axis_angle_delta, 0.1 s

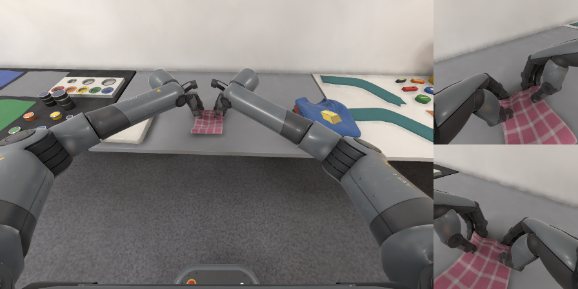R 707 0 812, -13 40 -91, 99 -4 -16, 11, tips 17 33 123, 25 61 124, 6 60 124, -14 60 121. L 702 71 813, -15 -40 -90, -99 4 14, 11, tips 17 -33 124, 25 -61 124, 6 -61 124, -14 -60 121. Base. Head 0 50. Camera 127 0 1294, 64 0 -77, 0 -100 0

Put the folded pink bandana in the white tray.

right position: 0.3 0.0 0.0; rotation: 0.00 -1.00 0.01 4.0; gripper: 1.8; thumb: 0.0 -0.6 0.0; index: 0.1 0.5 0.1; middle: 0.0 0.6 0.0; ring: -0.1 0.6 0.0
left position: 0.4 0.0 0.0; rotation: -0.13 -0.99 0.01 4.0; gripper: 2.0; thumb: 0.0 0.7 0.0; index: 0.0 -0.6 0.0; middle: 0.0 -0.6 0.0; ring: -0.1 -0.7 0.0
base: 0.0 0.0 0.0
head: 0.0 -0.1
